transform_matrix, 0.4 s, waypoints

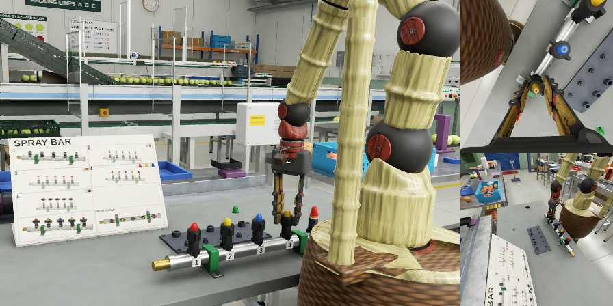R 345 25 957, 0 0 -100, 82 57 0, 33. Base. Camera -601 763 1337, 85 -50 -18, -50 -87 4
matrix: -0.566 0.825 -0.003 0.345 0.825 0.566 0.002 0.025 0.004 -0.002 -1.000 0.957; gripper: 0.033
base: 0.000 0.000 0.000

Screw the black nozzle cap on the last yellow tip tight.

matrix: -0.553 0.833 -0.003 0.345 0.833 0.553 0.000 0.025 0.002 -0.002 -1.000 0.956; gripper: 0.044
